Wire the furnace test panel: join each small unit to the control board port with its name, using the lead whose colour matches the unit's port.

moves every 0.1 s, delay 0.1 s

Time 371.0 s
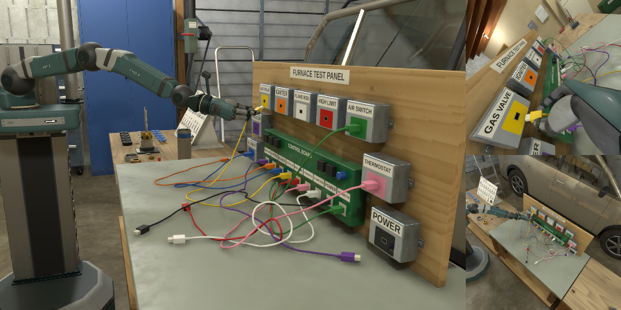C514 R515545569594511531527529408004t513533624i519559626m506545563e378500606

R494488499500500501500
R497491499
R499494499
R499496500
hold
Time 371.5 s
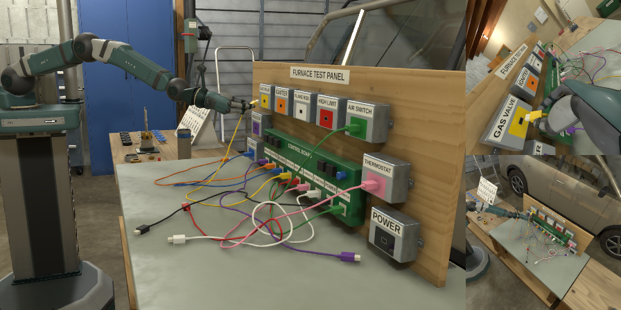C514 R512540569594512531526529408004t513533624i519559626m506545563e377496606

hold
hold
hold
R500499500
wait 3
R503500500499499502500
R506501501498499505500
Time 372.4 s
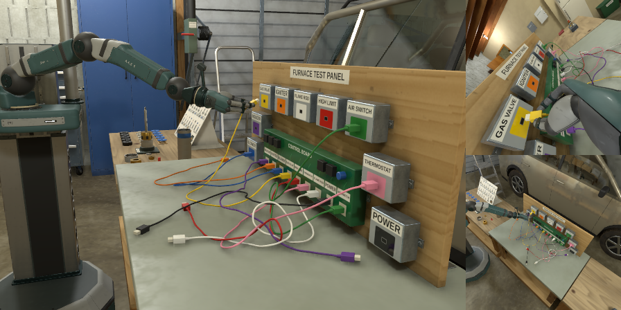C514 R512540569594513531527529408004t513533624i519559626m506545563e377496606

R508501502498498506500
R508501502499499505500
R507500502
R504500501
R503499501499500500500
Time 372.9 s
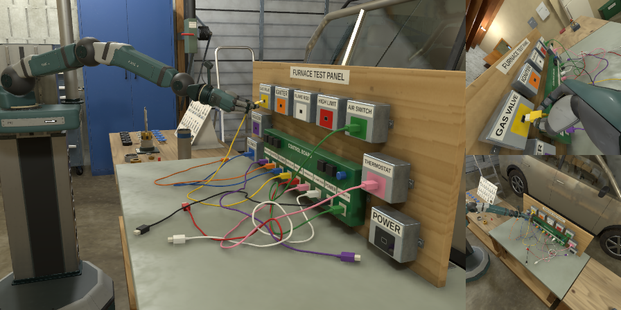C514 R516540570592520533526529408004t513533624i519559626m506545563e379501606

R503500501
R504500501500500500500
R503500501
R502499501
hold
